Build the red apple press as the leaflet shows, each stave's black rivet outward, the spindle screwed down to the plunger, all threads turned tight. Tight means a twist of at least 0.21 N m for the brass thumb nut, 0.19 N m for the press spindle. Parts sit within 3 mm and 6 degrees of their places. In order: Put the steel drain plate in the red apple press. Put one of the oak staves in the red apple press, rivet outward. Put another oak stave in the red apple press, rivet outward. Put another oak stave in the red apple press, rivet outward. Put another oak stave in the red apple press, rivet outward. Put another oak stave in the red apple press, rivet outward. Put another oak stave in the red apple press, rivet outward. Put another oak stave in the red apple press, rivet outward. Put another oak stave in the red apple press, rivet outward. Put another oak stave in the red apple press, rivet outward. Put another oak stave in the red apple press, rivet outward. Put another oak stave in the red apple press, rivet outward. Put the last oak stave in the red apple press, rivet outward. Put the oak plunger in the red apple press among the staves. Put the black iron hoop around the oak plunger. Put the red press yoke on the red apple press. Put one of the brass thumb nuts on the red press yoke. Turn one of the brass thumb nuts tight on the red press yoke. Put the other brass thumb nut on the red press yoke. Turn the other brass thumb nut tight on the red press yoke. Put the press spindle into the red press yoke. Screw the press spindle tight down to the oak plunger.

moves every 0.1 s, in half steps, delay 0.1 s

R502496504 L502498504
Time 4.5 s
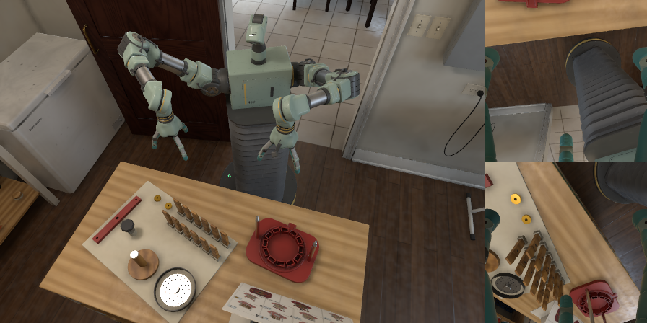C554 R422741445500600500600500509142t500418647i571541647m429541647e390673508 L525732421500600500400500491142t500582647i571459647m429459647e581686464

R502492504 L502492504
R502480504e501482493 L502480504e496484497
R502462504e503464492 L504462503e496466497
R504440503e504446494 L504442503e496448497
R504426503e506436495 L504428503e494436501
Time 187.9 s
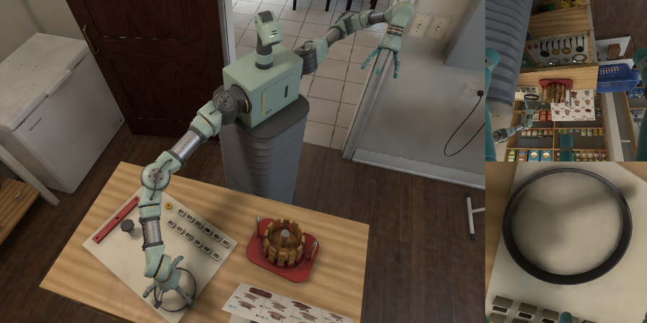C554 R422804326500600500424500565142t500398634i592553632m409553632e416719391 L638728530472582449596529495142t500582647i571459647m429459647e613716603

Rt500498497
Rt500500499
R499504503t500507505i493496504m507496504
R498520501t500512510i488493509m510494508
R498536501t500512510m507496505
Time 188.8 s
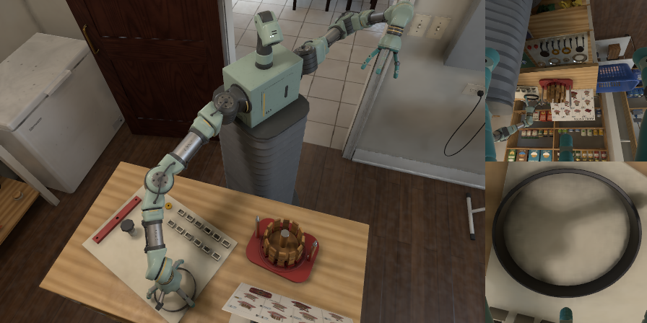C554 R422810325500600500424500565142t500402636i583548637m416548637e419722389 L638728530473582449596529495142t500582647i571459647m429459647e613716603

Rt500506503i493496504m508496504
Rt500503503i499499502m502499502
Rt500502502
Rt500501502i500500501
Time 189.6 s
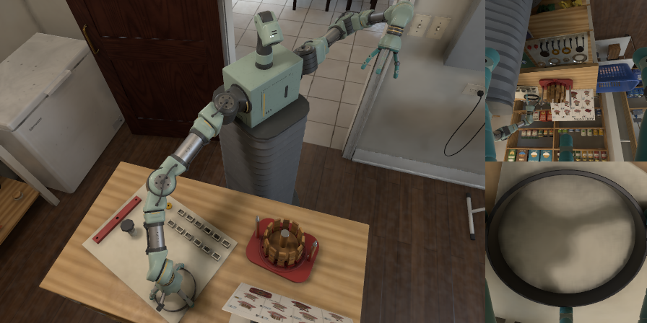C554 R422813325500600500424500565142t500410642i577545643m424544643e420723389 L638728530473582449596529495142t500582647i571459647m429459647e613716603

Rm499501499
Rt500501500m499501499
Rt500503501i490494505m507496503
Rt500509503i481490507m516491506
Rt500516505i474485508m523486508
Rm522488507
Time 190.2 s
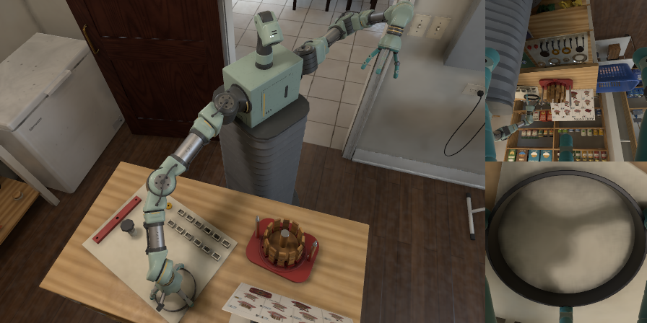C554 R422812325500600500424500565142t500414644i575543644m425543644e420723389 L638728530472582449596529495142t500582647i571459647m429459647e613716603

Ri477487507
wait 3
R513460504
R533424508500502500500
R568388515500506500500
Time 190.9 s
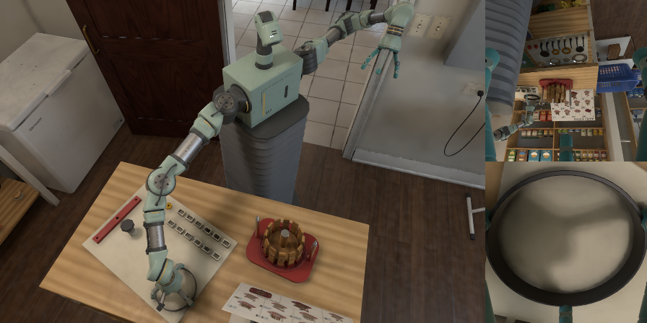C554 R423811325500600500424500564142t500415644i574543644m426542644e420723389 L638728530473582449596529495142t500582647i571459647m429459647e613716603

R599372524500510500500
R627370530500512500500
R640372533500512500500
R649380533500512500500e516468487 Le503500501
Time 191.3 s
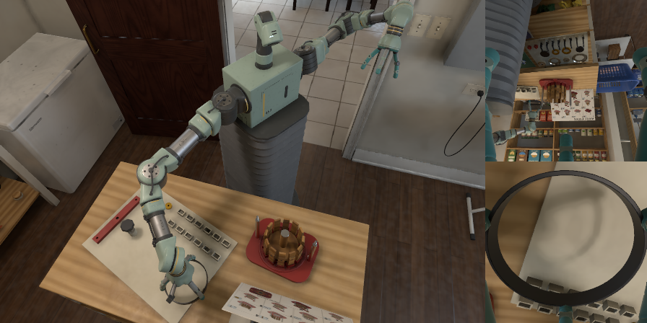C554 R438792328500600500427500568142t500415644i574543644m426542644e415716392 L638728530473582449596529495142t500582647i571459647m429459647e613716603

R653386533500512500500
R660396534500510500500
R665404534500510500500
R669414533500510500500
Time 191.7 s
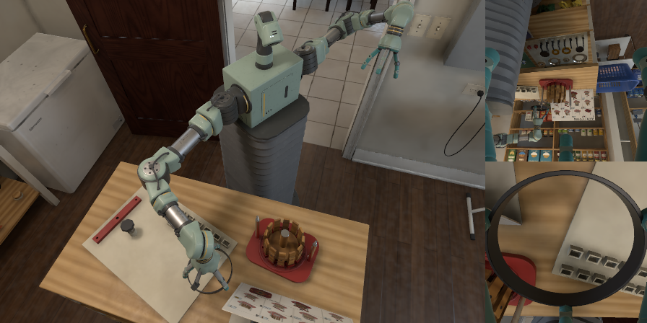C554 R462775333500600500431500572142t500415644i574543644m426542644e418711390 L638728530472582449596529495142t500582647i571459647m429459647e613716603

R674424533500512500500
R679438535502512499500
R680452542502512499500
R678468556502512499500
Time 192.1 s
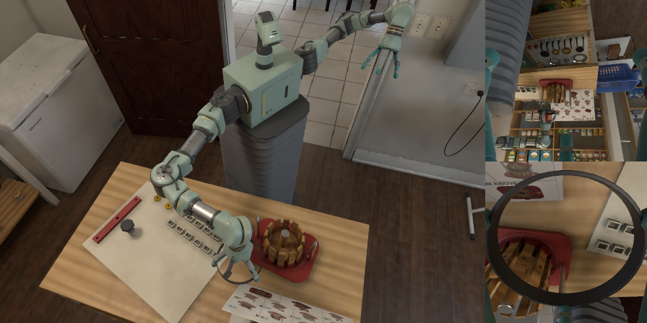C554 R489764338500600500436500577142t500415644i574543644m426542644e431707382 L638728530472582449596529495142t500582647i571459647m429459647e613716603

R669486574500510500500t500515505i478486507m521490507
R651512601500510500500
R629536619500510500500e580522477
R600560618499510498500e563534484
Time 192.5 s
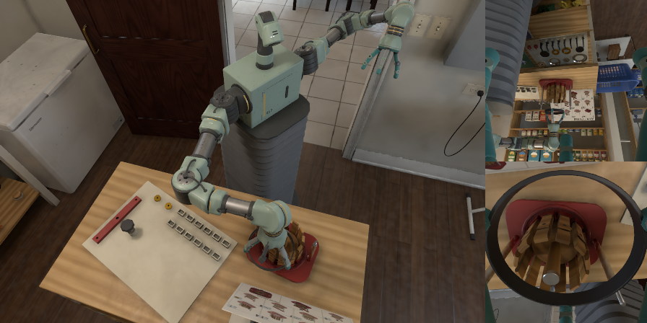C554 R515763349499600500440500580142t500414644i575542644m426542644e448705375 L639728530472582449596529495142t500582647i571459647m429459647e613716603

R571570601501510497500e552540487
R542556566
R521534537
hold
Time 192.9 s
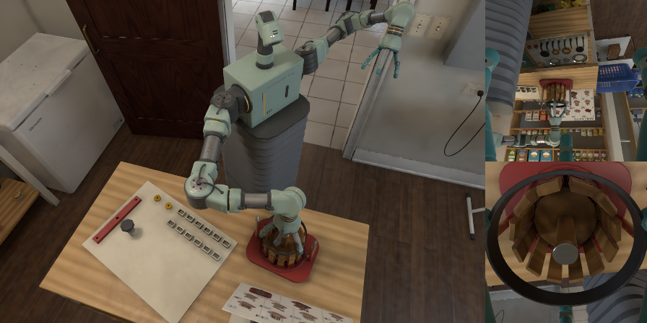C554 R527773364500600500444500583142t500414644i575542644m426542644e456711373 L639728530472582449596529495142t500582647i571459647m429459647e613716604

hold
R496498502
hold
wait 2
R496496500
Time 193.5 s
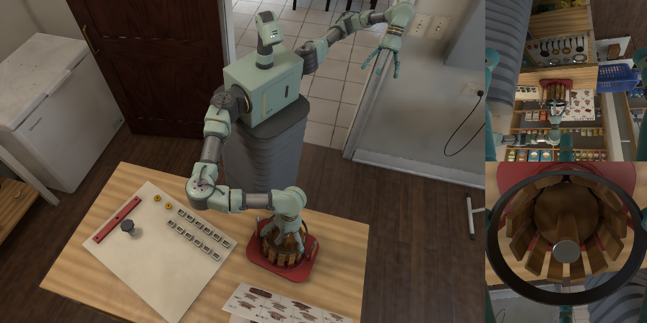C554 R527774365500600500444500583142t500414644i575542644m426542644e457712373 L639728530472582449596529495142t500582647i571459647m429459647e613716604

R493496499
hold
hold
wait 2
R497500499
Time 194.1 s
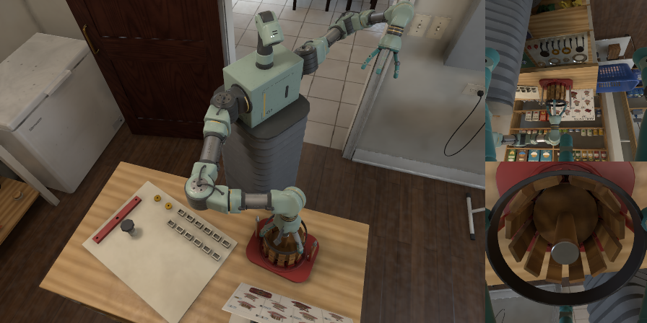C554 R527774365500600500444500583142t500414644i575542644m426542644e457712373 L638728530472582449596529495142t500582647i571459647m429459647e613716604

R498506496
R497520495
R496530497
R497538499
R496540502t500516505i478487507m520489507
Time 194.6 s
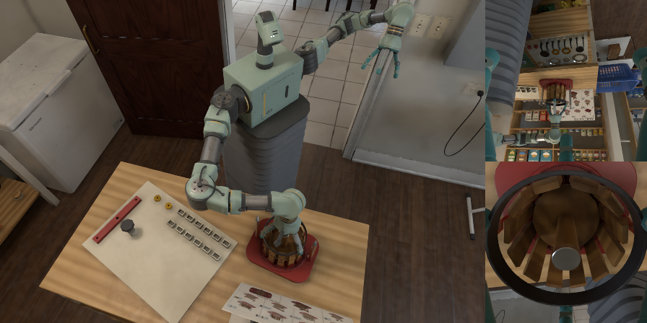C554 R527777364500600500444500583142t500414644i575542644m426542644e457713373 L639728530472582449596529495142t500582647i571459647m429459647e613716604

R496538502
R498532501
R498520501
hold
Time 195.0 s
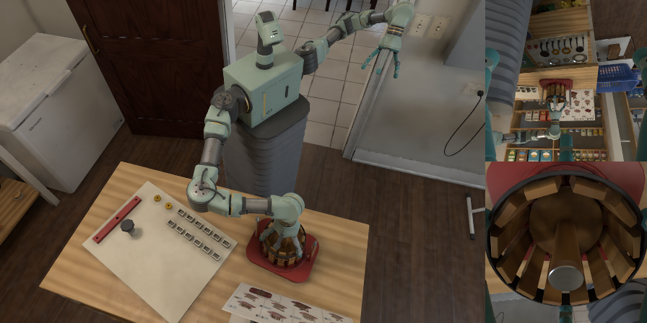C554 R527783364500600500444500583142t500414644i574542644m426542644e457717373 L638728530472582449596529495142t500582647i571459647m429459647e613716604

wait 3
R496498502500500500500
R496500502t500508503i489493505m510495504
Rt500501500i500500501m500500501
Rt500498499i501501499m499501499
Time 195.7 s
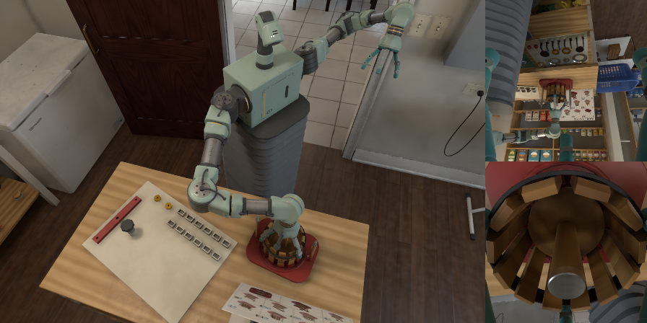C554 R527785364500600500444500583142t500414644i575543644m425543644e457717373 L639728530472582449596529495142t500582647i571459647m429459647e613716604

Rt500497498i502501498m498501498
Rt500496498i502501498m498501498
Rt500492495i506503495m494504495
Ri505503496m494504496
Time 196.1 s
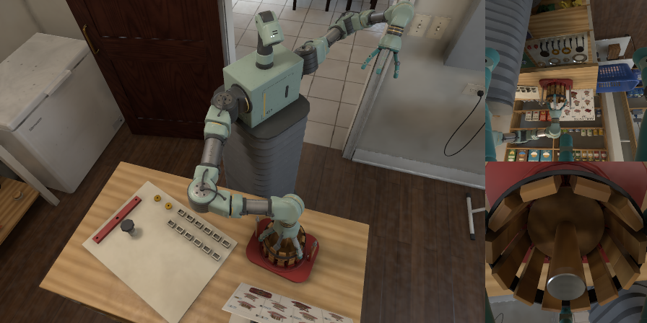C554 R527785364500600500444500583142t500410642i578544642m423544642e457718373 L639728530472582449596529495142t500582647i571459647m429459647e613716604

Rt500496497m496503497
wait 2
R497488499
R497470499t500500501
R497440499t500508506i494497505m506496505
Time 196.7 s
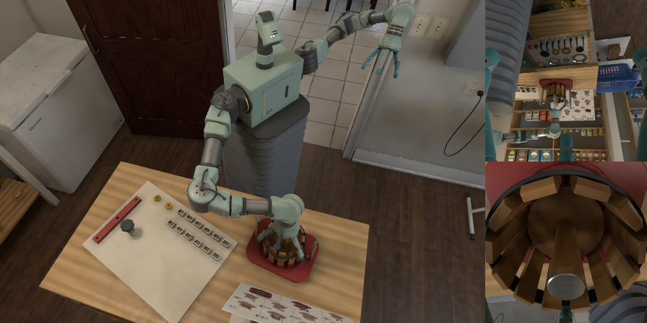C554 R527785364500600500444500583142t500405638i582547638m418547638e457717373 L639728530472582449596529495142t500582647i571459647m429459647e613716604

R498410501t500512508i491495507m509495507
R498386501t500513507i491495507m509495507
R496374502t500511504i490494505m510494505
R496380502t500508502i489494503m511494503
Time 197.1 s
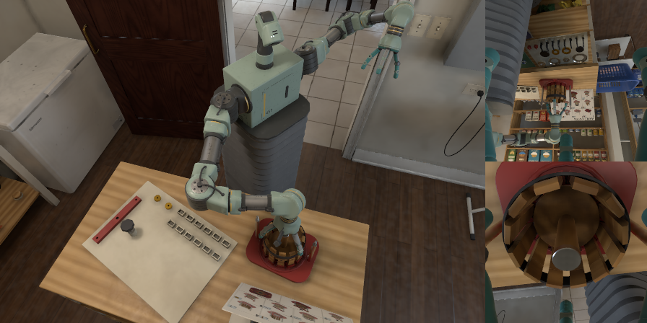C554 R527774364500600500444500583142t500415645i576543644m425544644e457712373 L638728530472582449596529495142t500582647i571459647m429459647e613716604

R496398502i490495501m510494501
R498426501t500503500i489494500m511494500
R498456501t500504500i490494500m510494500
Rt500509500i490494500m510494500
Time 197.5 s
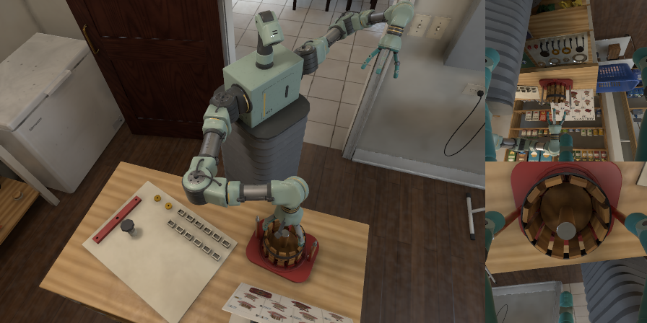C554 R527757364500600500444500583132t500423647i563536647m437536647e457703374 L638728530472582449596529495142t500582647i571459647m429459647e613716604

Rt500509500i489494500m510494500
Rt500509499i489494500m510494500
Rt500508499i489494500m510494500
Rt500508500i489494500m510494500
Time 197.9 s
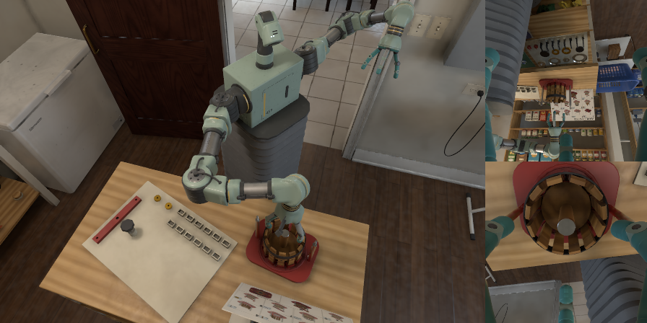C554 R527755364500600500444500583106t500434647i550529646m449529647e457702374 L639728530472582449596529495142t500582647i571459647m429459647e613716604

Rt500509500i489494500m510494500
Rt500509500i490494500m510494500 B500500497
Rt500510500i496497500m509495500 B499501487
Rt500510500i496497500m504498500 B499502473
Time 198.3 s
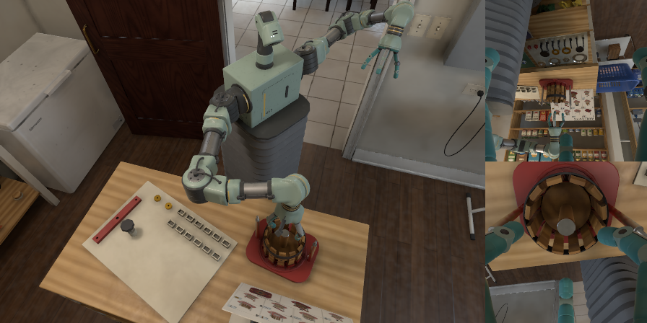C554 R527755364500600500445500583081t500444647i538522647m461522647e457701374 L639728530472582449596529495142t500582647i571459647m429459647e613716603

Rt500510500i497498500m504498500 B498502458
Rt500512500m502499500 B497503446
Rt500502500i496498499m505497499 B496504437
Rt500506499i488494497m511494497 B497504429
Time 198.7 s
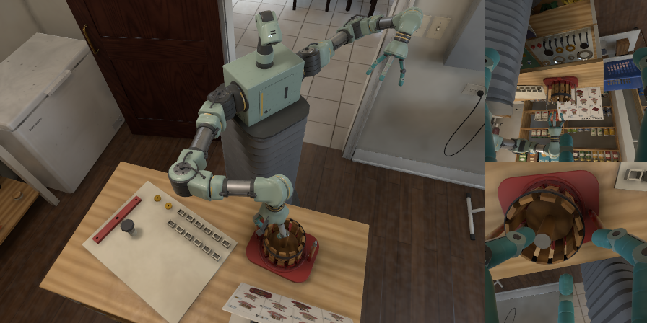C554 R511755364500600500454500589065t500456647i534519647m466519647e443701381 L641728517467582453594529484142t500582647i571459647m429459647e623716592

Rt500502500i498499500m502499500 B497504424
Rt500509498i493496498m507496498 B496505421
Rt500502500i506503501m494503501 B496505422
Ri505503501m495503501 B496504424
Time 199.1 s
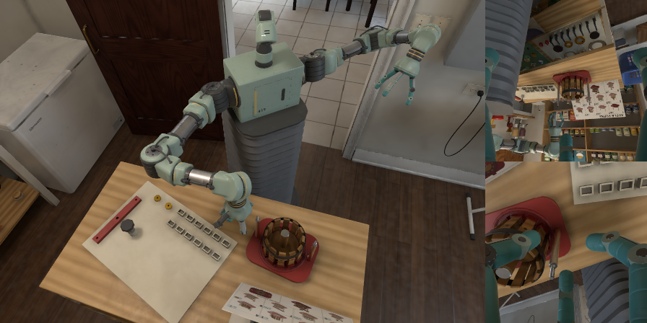C554 R482755368500600500474500597053t500462646i528516645m472516646e419702400 L640728490458582461589529465142t500582647i571459647m429459647e640716568

B497504430
B497504439
B497503450
B498502462
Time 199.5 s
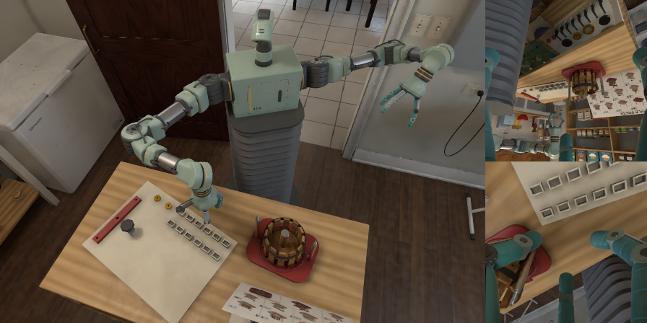C554 R455755379500600500494500600059t500463646i533519646m468519647e400702422 L635728466451582470580529447142t500582647i571459647m429459647e650716542

B499501475
hold
hold
hold
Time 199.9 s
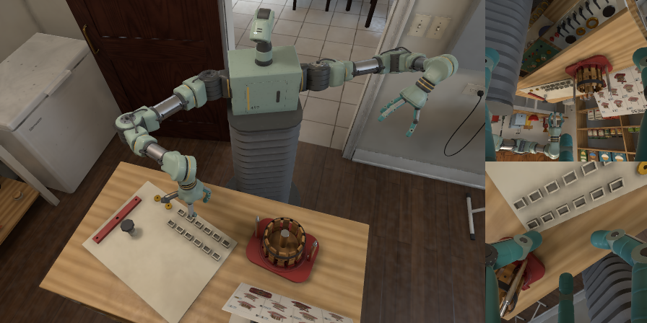C554 R445755384500600500502500600059t500463646i533519646m467519647e393702432 L632728457448582474575529441142t500582647i571459647m429459647e653716532

hold
R470488511500494500500i499500500m501499500
R437480521500486500500t500504500i494496499m506496499
R390482531500474500500t500500501i500499500m501500500
